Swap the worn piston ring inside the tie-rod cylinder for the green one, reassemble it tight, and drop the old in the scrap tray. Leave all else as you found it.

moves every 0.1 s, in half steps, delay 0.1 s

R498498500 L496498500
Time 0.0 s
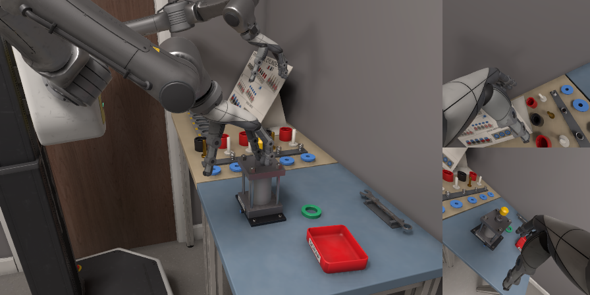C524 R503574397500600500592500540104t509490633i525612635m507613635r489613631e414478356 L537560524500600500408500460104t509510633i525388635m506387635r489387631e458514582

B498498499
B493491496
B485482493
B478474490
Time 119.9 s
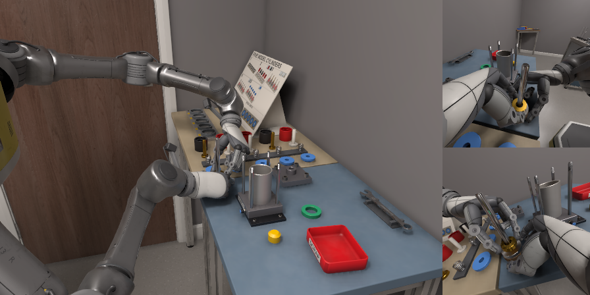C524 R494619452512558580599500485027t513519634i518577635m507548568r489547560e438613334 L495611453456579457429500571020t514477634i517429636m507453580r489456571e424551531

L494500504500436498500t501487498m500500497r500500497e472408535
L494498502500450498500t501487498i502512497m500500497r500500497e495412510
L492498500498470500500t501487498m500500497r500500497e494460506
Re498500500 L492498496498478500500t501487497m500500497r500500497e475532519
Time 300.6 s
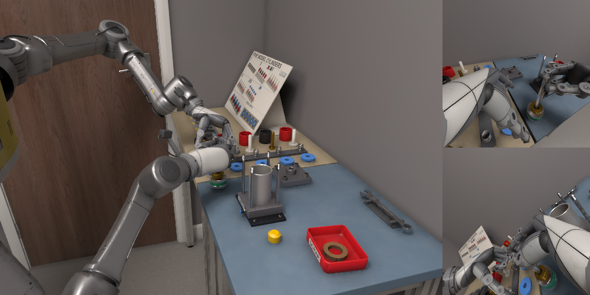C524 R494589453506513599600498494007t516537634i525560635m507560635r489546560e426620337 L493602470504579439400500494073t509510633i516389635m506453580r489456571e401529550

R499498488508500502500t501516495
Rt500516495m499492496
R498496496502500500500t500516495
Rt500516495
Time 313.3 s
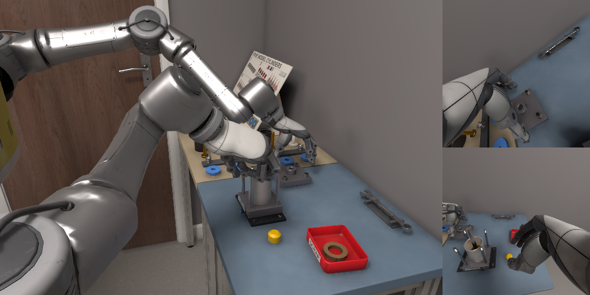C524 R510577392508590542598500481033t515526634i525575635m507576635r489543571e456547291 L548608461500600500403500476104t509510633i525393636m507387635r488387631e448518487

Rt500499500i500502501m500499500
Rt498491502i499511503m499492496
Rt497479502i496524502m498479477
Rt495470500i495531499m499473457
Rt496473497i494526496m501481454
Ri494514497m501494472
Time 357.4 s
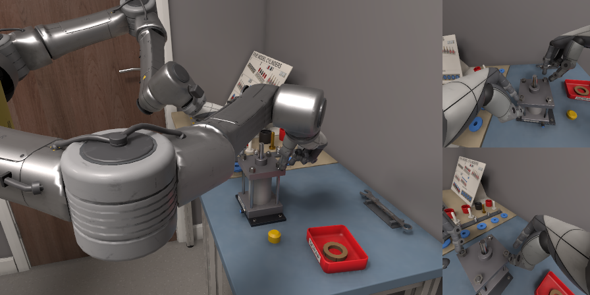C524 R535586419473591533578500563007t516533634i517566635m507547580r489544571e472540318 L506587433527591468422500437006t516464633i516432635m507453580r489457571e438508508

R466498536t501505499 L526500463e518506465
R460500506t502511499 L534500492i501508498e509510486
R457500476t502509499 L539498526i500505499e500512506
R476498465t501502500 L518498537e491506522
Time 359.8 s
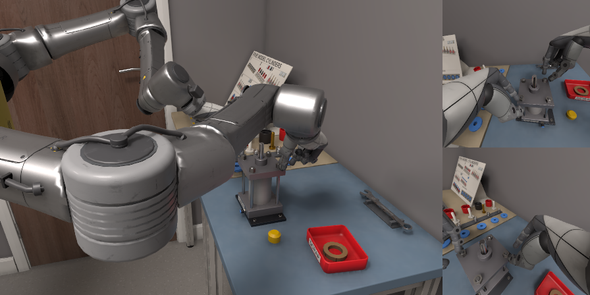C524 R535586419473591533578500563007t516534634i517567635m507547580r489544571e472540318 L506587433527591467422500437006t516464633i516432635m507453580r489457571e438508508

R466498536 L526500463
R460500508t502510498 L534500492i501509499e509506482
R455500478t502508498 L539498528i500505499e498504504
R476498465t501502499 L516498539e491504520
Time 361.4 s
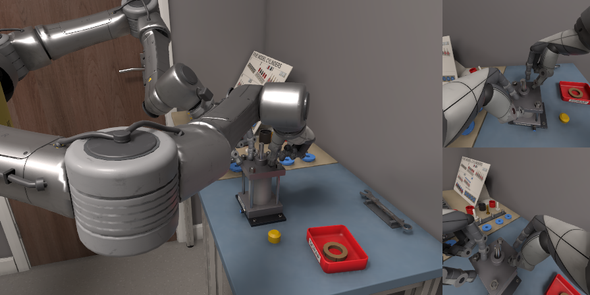C524 R529586423474591533578500563009t516532635i517568636m507547580r489544571e472539318 L512587428526591468422500437008t516466634i517432635m507453580r489457571e440508503

R506498468t500499500 L490500537i500499500
R523500471 L478500535
R526502465e498490494 L478500537t501493499
R515508473e498496496 L487500523t502491499
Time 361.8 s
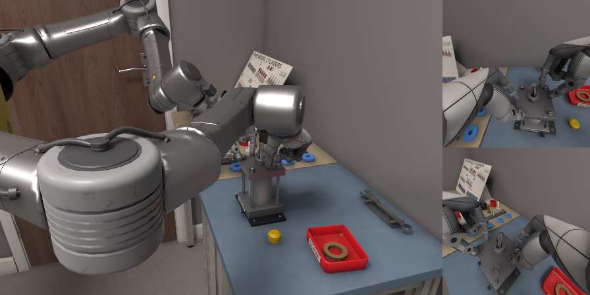C524 R528585418474591533577499563008t516534634i518570636m507547580r489544571e470539312 L511586435527591467422500437014t515473635i517433635m507453580r489457571e438509508

Ri499497499
Ri500499500 Lt500499500
Lt500502500
hold
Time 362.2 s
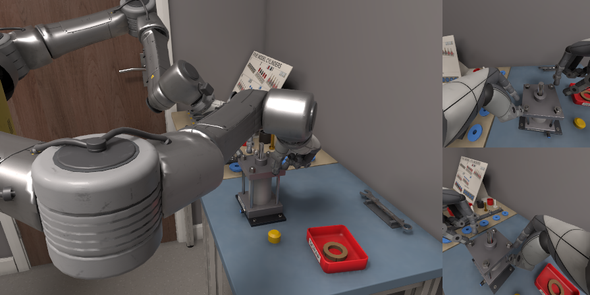C524 R531587414474591533578500563007t516534634i517567635m507547580r489544571e469538311 L510587438526591467422500437005t516464634i517433635m507453580r489457571e436508511

hold
R498498502
R498498504
hold
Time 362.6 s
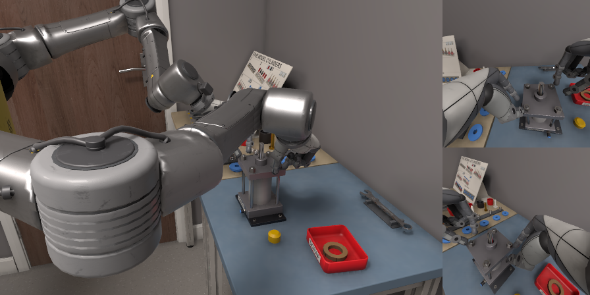C524 R530586414474591533578500563007t516534634i517567636m507547580r489544571e469538311 L510586438527591467422500437008t516467634i517433635m507453580r489457571e436508511

hold
hold
R519498519 L475498483
R536498536 L458500466
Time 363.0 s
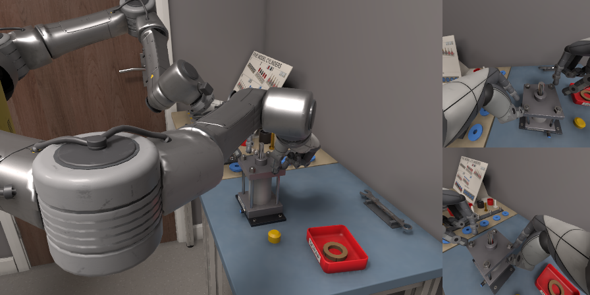C524 R531586414474591533578500563007t516534634i517567636m507547580r489544571e469538311 L510586438527591467422500437008t516467634i517433635m507453580r489457571e436508511

R518500541 L478500465e513498473
R488500535 L508500470
R474498531 L518498467
R466498536t501506500 L524500463
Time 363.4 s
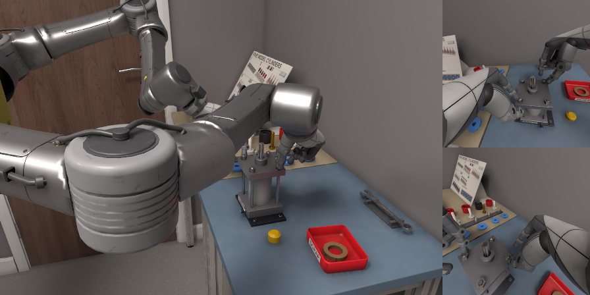C524 R534586421473591532578500563016t514526635i517567636m507547580r489544571e472539319 L507586431527591468423501437011t516467634i516426636m507453580r489457571e438508507

R458500510t502511499e498496490 L534502494i501509498
R455500478t502511499 L541500528i500506499
R476500467 L518498539
R506498468t500499500 L490500537t501494499i500500501e487502529
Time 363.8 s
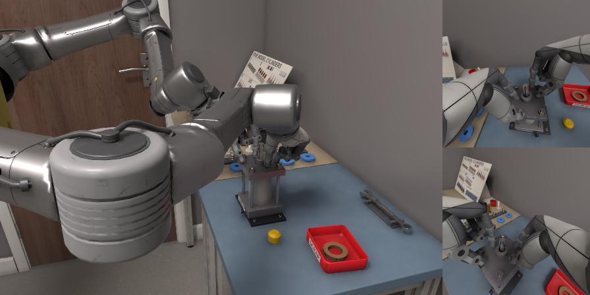C524 R526586421474591533578500563005t516536634i517567636m507547580r489544571e471538315 L514586431526591467422500437015t514474635i517434635m507453580r489457571e440509504

R521498471 L478502537t502492499i500498500e485498529
R524500467 L474502533t502492499e484498531
R515504473t500498500 L464500506t502489499e493498512
Ri500493498 L457498472t501495499e504496492
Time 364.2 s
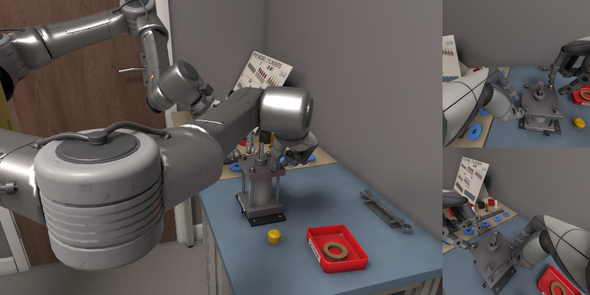C524 R530586415474591533578500563008t516534634i516570636m507547580r489544571e470538312 L510587438527591467422500437008t516467634i517433635m507453580r489457571e437508510

L476496463t500501500
Ri500499499 L504498468
Ri500501500 L520498467
L528500465
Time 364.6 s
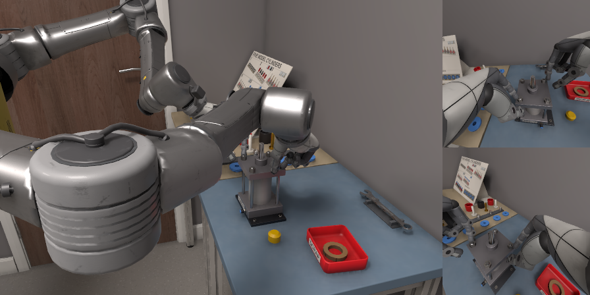C524 R530586415474591533578500563007t516533634i517566635m507547580r489544571e469538311 L507586432527591468423500436010t516466634i516427636m507453580r489457571e438508507

R500500498i500502501 L537500488i501509499
L539500524i500506499e498506506
L516498539i500503500
L488500541i500500501
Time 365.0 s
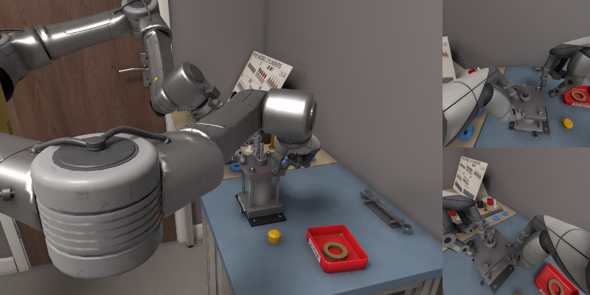C524 R531586414474591533578500563008t516533634i517567635m507547580r489544571e469538311 L514586431526591467422500438015t514474635i517434635m507453580r489457571e440509504

L478502537t502491499i500498501
L478502533t502490498i500498500
L485498523t502489498
Lt502491498
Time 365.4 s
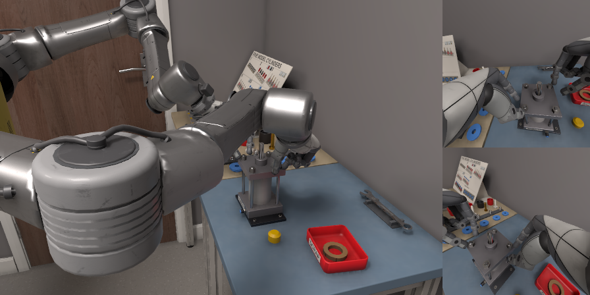C524 R531586414474591533578500563008t516533634i517567635m507547580r489544571e469538311 L510587438527591467422500437008t516467634i517433636m507453580r489457571e437509510

Lt501496499
L498498500t500501500
Lt499504501
hold
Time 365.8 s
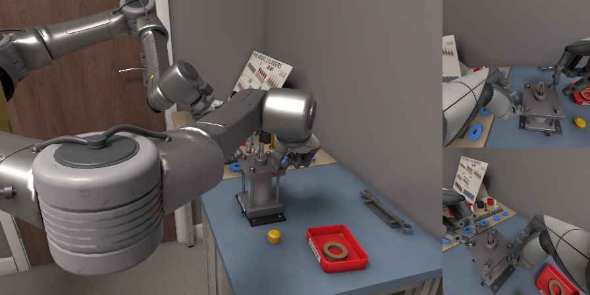C524 R531586414474591533578500563008t516533634i517567635m507547580r489544571e469538311 L510587438526591467422500437004t516463633i517433635m507453580r489457571e436509511

R498498502500496500500 L496498500500496500500
R502498506500490500500 L492498498500488500500
R508498510500480500500 L488498495500480500500e513496475
R513498511498472500500 L486498491500472500500e518496463
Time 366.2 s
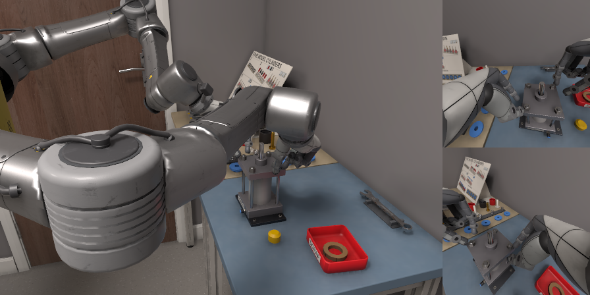C524 R531587415472591531574500567008t516533634i517567635m507547580r489544571e470538312 L509587438528591469426500433007t516466634i517433635m507453580r489457571e437509510

R513498513498468500500 L483500487500468500500e522500457
R511496513500466500500 L483500487500466500500e524514457
R509496514500470500500 L486498491502470500500e520522467
R507496512500478500500 L488500493502476500500e517528477
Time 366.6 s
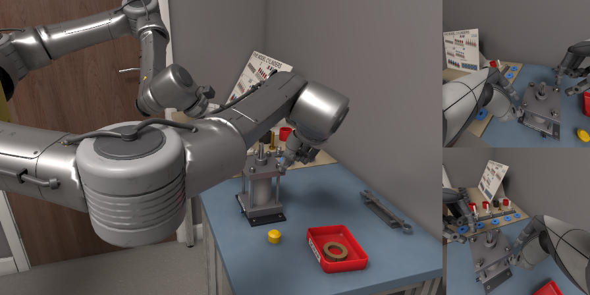C524 R534586417465591524556500583008t516533634i517567635m507547580r489544571e474540322 L507587435535590476443500417007t516466634i517433635m507453580r489457571e440509503

R505496514500486498500 L487500489500486500500e513528483
R507498522 L487498477500494500500e513536485
R497498526 L495498472e513538485
R479498525 L515500477e511522481
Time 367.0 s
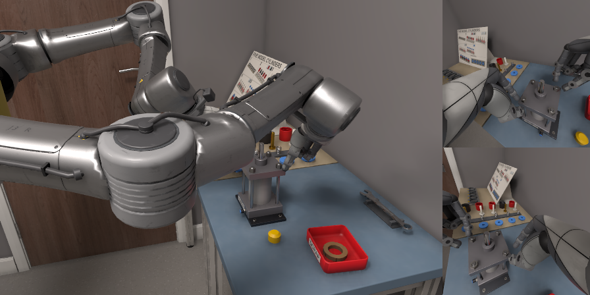C524 R536586420463591520548500587008t516533634i517567635m507547580r489544571e476541331 L505587432537591479451500413007t516466634i517433635m507453580r489457571e443514499

R467498520 L529500483
R459500524 L539498474
R460506510t502509499 L541500488i501507499
R465502474t502511499 L533502526i501510498
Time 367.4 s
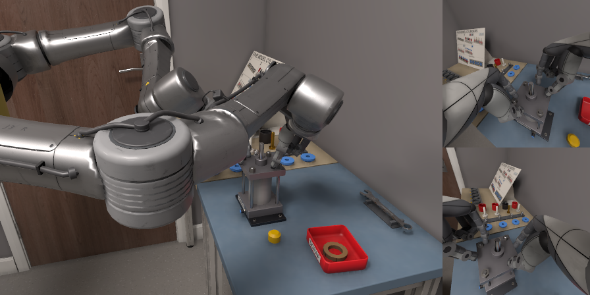C524 R530586425464591520548500588012t515529635i517567635m507547580r489544571e475541330 L511587428537591480452500413009t516466634i516429636m507453580r489457571e446517494

R478498457 L516500547t500499500i500503500
R506498468 L490500537i500501500
R525498481500500502500t500499500 L468502534t502492498i500499500
R533498480t500498500 L460502532t502492499e487492529
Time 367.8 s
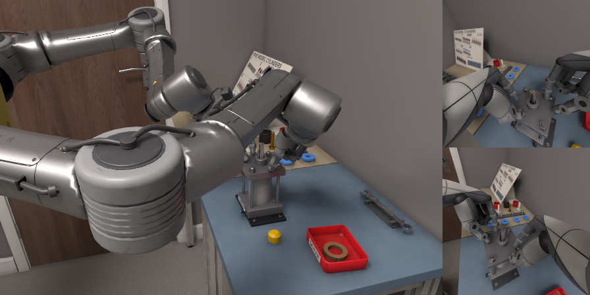C524 R528586418463591521548499588005t516537634i518568636m507547580r489544571e473541322 L512586434537591479452500413011t515471635i517434635m507453580r489457571e444518498

R535500476t500497500 L473502523t502491498
Ri499495499 L490502506t501492498
Ri499497499 L496500500t500499500
Ri500499500 Lt500502501
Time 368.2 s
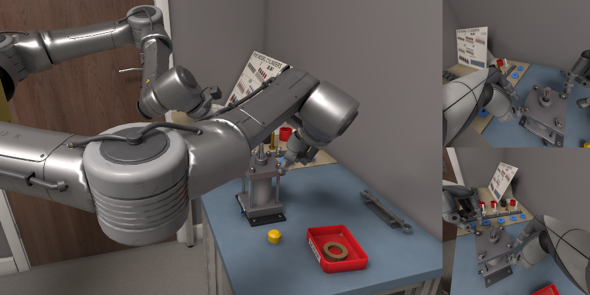C524 R533587415463591520549500587007t516534634i517567635m507547580r489544571e474542324 L508587438537591479451500413005t516464633i517433635m507453580r489457571e442517503

Ri500501500
hold
R500498500t500498500i500502500 L496496502t499503500i499497500
R503494488498502496500t499495500i499505500 L490486508500506500500t499506500i499494501
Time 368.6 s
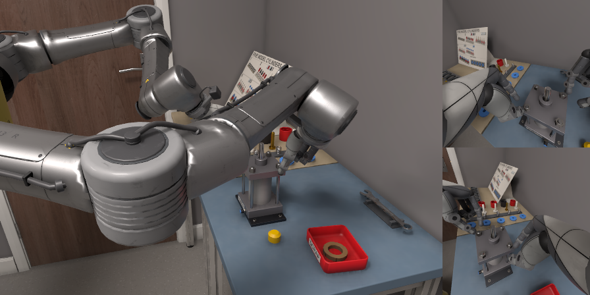C524 R533586415463591520549500587008t516534634i517568635m507547580r489544571e474541324 L508587438537591479451500413007t516466634i517433635m507453580r489457571e442517503

R503488476496506492500t499492500i500509500e497484484 L485476519502512502500t498509500i499491501
R490496460489512487500t498490500i499511500 L489472527504522502500t499510500i500489500
R477510447485518483500t498489500i500512500 L497474528506530504500t498511500i500488500
R471520441483520479500t498488500i500511500 L501476530506534504500t498511500i500488500
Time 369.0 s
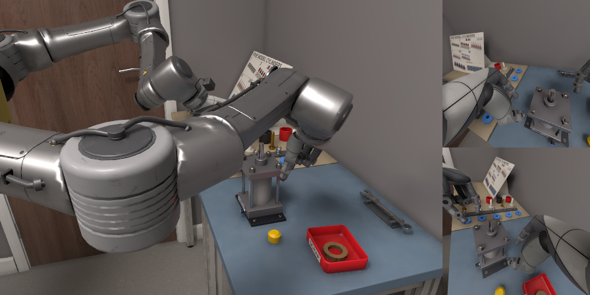C524 R533586408471594517554501584021t514525634i516577635m507547580r489544571e472538318 L506582442533592477441502419022t514476634i516423636m507453580r489457571e439513508

R471522441483520479500t498488500i500511500 L503476530506534504500t498511500i500489500
R471524445483520479500t498488500i500511500 L503476530506534504500t498511500i500489500e468478540
R474530451483520479500t498489500i500511500 L503476530506536504500t498511499i500489499
R480538469485518481500t498489500i500511500 L503476530506536504500t498511499i500489500
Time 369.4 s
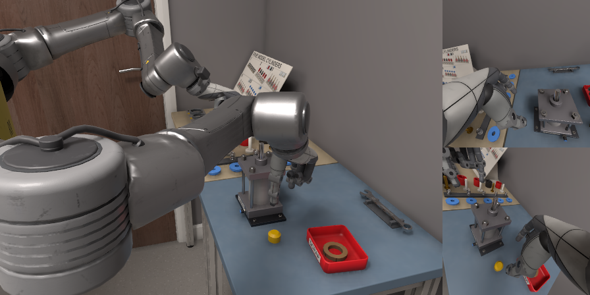C524 R528592395489599508567502574043t512510634i516591636m507547580r489544571e465534302 L507578447524594475422503438042t512489635i516409636m507453580r489457571e432509518

R487548489487516483500t498489499i500511500 L504476532506534504500t498512499i500489500
R494548498491510488500t498489499i500511500 L504476532506534504500t498512500i500489500
R498540500496504494500t498489499i500511499 L503476530506534504500t498511500i500490499
R498520502498502498500t498491499i500508498 L503476528506534504500t499508499i500492498
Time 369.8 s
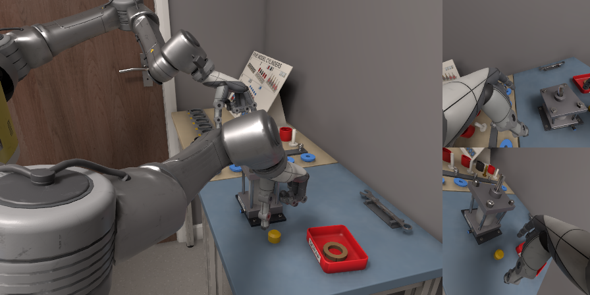C524 R526601392500600501574500567064t510497634i516606636m507547580r489544571e462539298 L508573454514596475408503460064t510504634i516394635m507453580r489457571e425505526

Ri500504499 L501476528506534506500i500496499e475476515
L501476528506534506500e477472511
L501478528506532504500i500499500e480478509
R498498500 L501482522504526502500
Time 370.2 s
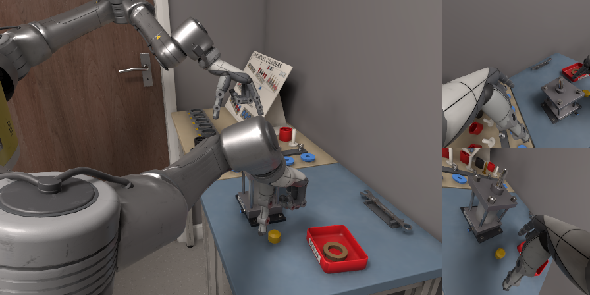C524 R526603392500600500575500567074t509490633i516611634m507547580r489544571e462541299 L508568460504597478401501485073t509510633i516388634m507453580r489457571e419500529

L501486516502518502500
L500492508502510502500
hold
hold
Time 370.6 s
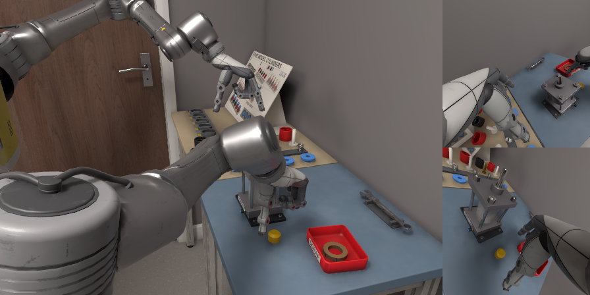C524 R526603392500600500575500567074t509489633i516612634m507547580r489544571e462541299 L509566463500598479400500497073t509510633i516388634m507453580r489457571e416497530

hold
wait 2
R498498498
hold
hold
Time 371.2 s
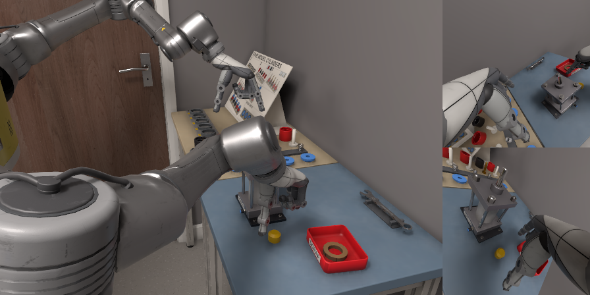C524 R527603391500600500575500567074t509489633i516612634m507547580r489544571e462541299 L509566463500598480400500497073t509510633i516388634m507453580r489457571e417497530

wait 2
Ri502500500m499500504
Ri505500500m498504523
Ri507501500m498528545
Ri507501500m500554548
Rm501559531
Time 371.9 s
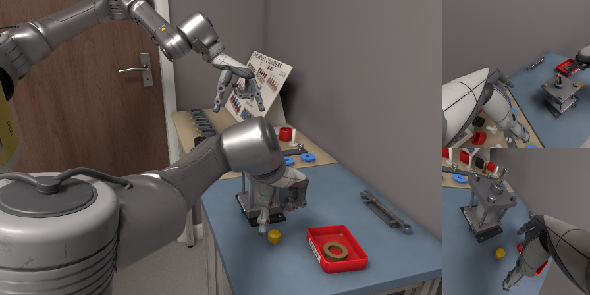C524 R527603391500600500575500567076t509489633i521612634m505551604r489544571e462541298 L509566463500598480400500497073t509510633i516388634m507453580r489457571e417497530

Rm501538509
Ri501500500m501519501
hold
hold
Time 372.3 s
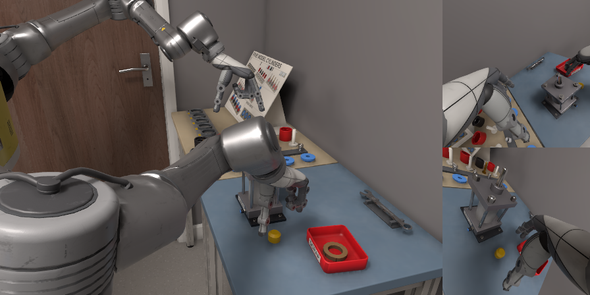C524 R527603391500600500575500567104t509489633i525612635m506609635r489544571e462541298 L509566463500598480400500497073t509510633i516388634m507453580r489457571e417497530

hold
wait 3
R497516510t501505501i500495501m500498500
R493536518t501508501i500492501m500495500
R493542518t502510501i500489501m500491500e509526520 L498498500
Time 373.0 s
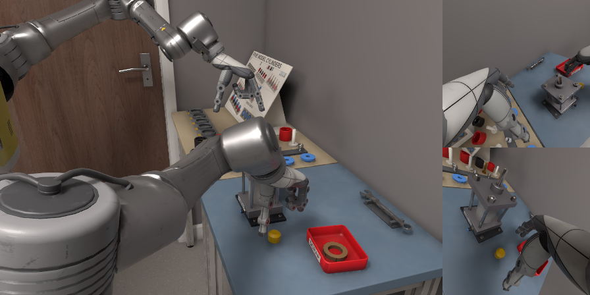C524 R526605392500600500575500567104t509490633i525612635m507613636r489544571e462542299 L509566463500598480400500497073t509510633i516388634m507453580r489457571e417497530

R493536516t502510500i500489500m500490500
R495518510t502511500i500489500m500489500
R496506504t502510500i500489500m500489500
Rt502510500i500489500m500489500
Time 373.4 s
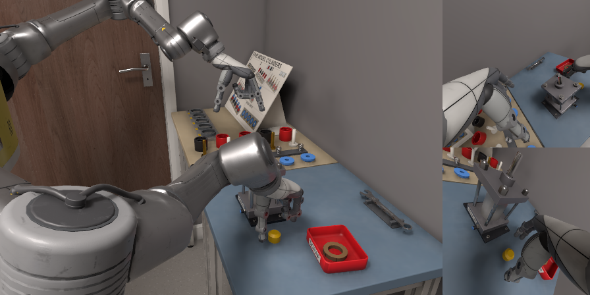C524 R526612396500600500575500567080t511504634i525597636m507601635r489544571e463547302 L509566463500598480400500497073t509510633i516388634m507453580r489457571e417497530

Rt502511500i500489500m500489500
Rt502510500i500496500m500489500
Rt501503500i500496500m500495500
Rt500502500i500497500m500495500
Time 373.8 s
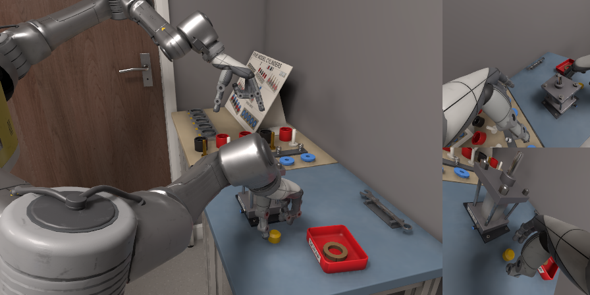C524 R526612395500600500575500567054t513516634i525585636m507587636r489544571e463547302 L509566463500598480400500497073t509510633i516388634m507453580r489457571e417497530

Rt500499500i500499500m500499500
Rt500505499i500497499m500496499r500500498
Rt501510499i500495499m500494499r500500497
Rt500502500i500499500m500498500r500499500
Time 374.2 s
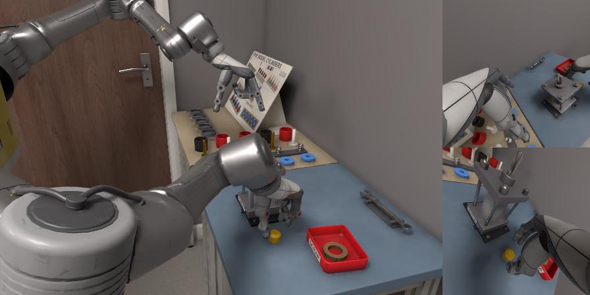C524 R526612395500600500575500567049t513518634i525583635m507583635r489544571e463547302 L509566463500598480400500497073t509510633i516388634m507453580r489457571e417497530

Rt500501500i500499500m500499500r500500501
Rt499496501i500502501m500502501r500500502
R498502500t500501500i500498500m500498500
R496514500t500503500
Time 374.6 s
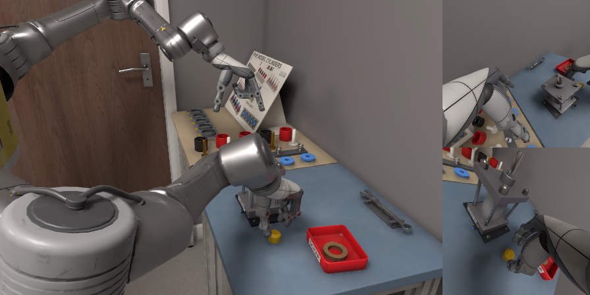C524 R526612395500600500575500567043t514522634i525580635m507580635r489544571e463547302 L509566463500598480400500497073t509510633i516388634m507453580r489457571e417497530

R496524500t500501500i500499500m500499500
R498528500t500501500i500499500m500499500
R498522500500500498500t501512498i500494499m500494498r500500498
R498512500t500501500i500498500m500499500r500499500
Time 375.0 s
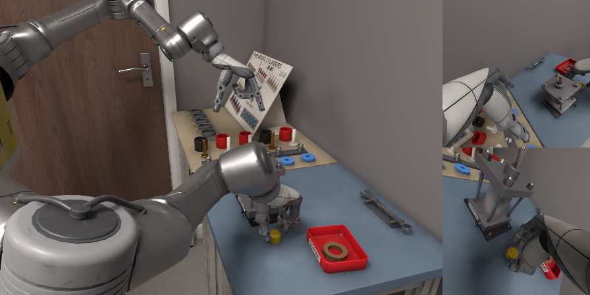C524 R525617395500600500575500567040t514523634i525579635m506579635r489544571e463550302 L509566463500598480400500497073t509510633i516388634m507453580r489457571e417497530

Rt500498500i500501500
Rt499494501i500502500r500500501
R496498502t500501500i500498500m500498500
Rt501503500i500496500m500495500
